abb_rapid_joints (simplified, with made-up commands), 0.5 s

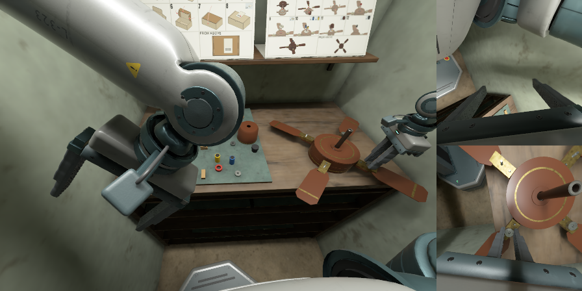R joints 75 99 -80 107 -89 85 -59, 377 -658 73, 0 0 -100, 91 -40 0, 23. L joints 130 4 -96 136 -40 102 -79, 276 147 290, 2 71 -70, 30 67 68, 128. Torso joints 712. Base. Camera 132 -19 558, 67 -13 -73, -19 -98 0
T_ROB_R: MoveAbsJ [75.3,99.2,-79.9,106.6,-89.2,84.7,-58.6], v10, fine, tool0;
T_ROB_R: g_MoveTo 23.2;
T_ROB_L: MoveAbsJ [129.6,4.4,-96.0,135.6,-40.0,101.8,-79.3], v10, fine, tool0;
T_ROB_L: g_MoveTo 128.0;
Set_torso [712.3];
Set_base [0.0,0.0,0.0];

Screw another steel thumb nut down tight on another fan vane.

T_ROB_R: MoveAbsJ [73.2,99.3,-78.0,106.8,-89.2,84.6,15.6], v20, fine, tool0;
T_ROB_R: g_MoveTo 0.0;
T_ROB_L: MoveAbsJ [129.8,4.5,-95.8,135.6,-39.9,101.9,-79.3], v10, fine, tool0;
Set_torso [710.9];
Set_base [0.2,-0.1,0.0];
